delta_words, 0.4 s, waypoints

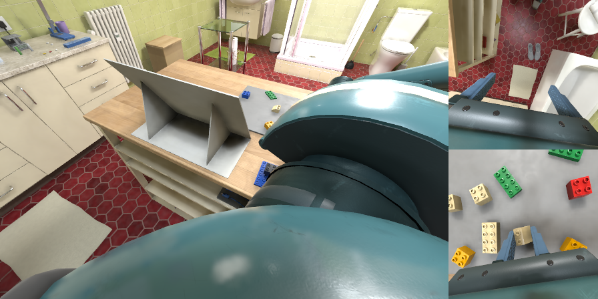R 321 429 465, 14 93 34, 92 1 -39, 31. L -592 145 134, 0 100 0, -46 0 -89, 110. Base. Head -48 49. Camera 463, 0 76 65, 100 0 0

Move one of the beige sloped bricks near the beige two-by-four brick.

R down 7 away 2 tipaway 0 close 31 L right 0 cw 1 B500500500 E504500
